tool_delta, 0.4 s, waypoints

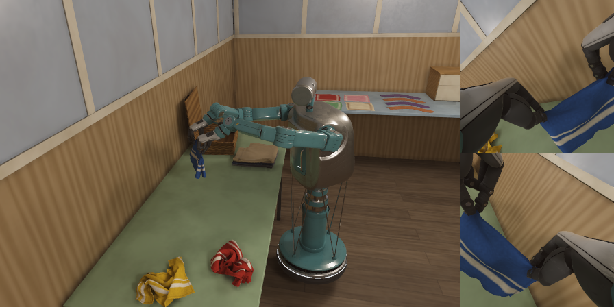R -228 750 1736, -25 97 -8, -91 -26 -33, 0, tips 14 33 124, 21 47 125, 4 49 126. L -174 738 1587, -32 94 15, 91 26 33, 0, tips 15 -38 124, 17 -51 126, 6 -45 63. Base. Camera 1040, -1 43 90, 100 3 0

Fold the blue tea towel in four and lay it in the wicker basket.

R499499500500500500499t506539481i496475486m501486492 L501501499500500500500t505462479i509539475m500500500 B469394433
